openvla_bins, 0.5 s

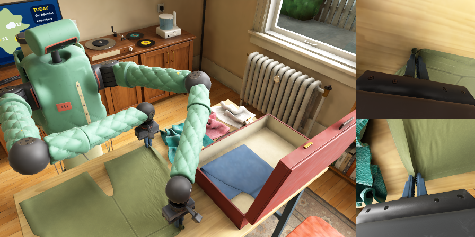R -150 130 1306, -1 77 63, -83 35 -44, 8. L 0 395 980, -1 78 63, -83 34 -44, 6. Base. Camera 939, 1 -78 -63

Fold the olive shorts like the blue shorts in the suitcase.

119 114 108 129 131 127 18 124 121 117 131 130 126 16 128 128 128
